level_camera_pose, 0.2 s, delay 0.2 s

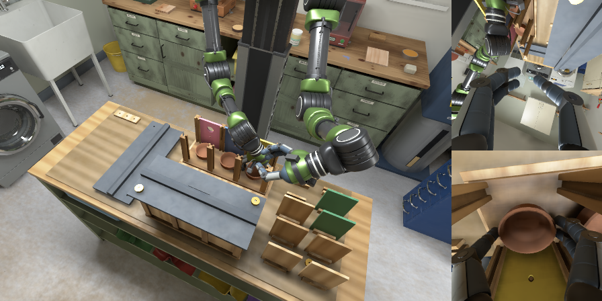R 160 884 595, 3 100 8, -91 0 41, 88, tips 0 -53 145, 12 52 147, -12 52 147. L 129 558 411, -57 58 58, -55 25 -80, 21, tips 0 20 146, 12 -18 146, -12 -19 146. Base. Camera 936, 3 78 62, 100 -4 0
R540721399503600508409500541088t500500500i500500500m500500500 L532639353443558558445525420021t500500500i500500500m500500500 B500500500

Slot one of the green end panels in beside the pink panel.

R540707398503600508409500541089i500501500
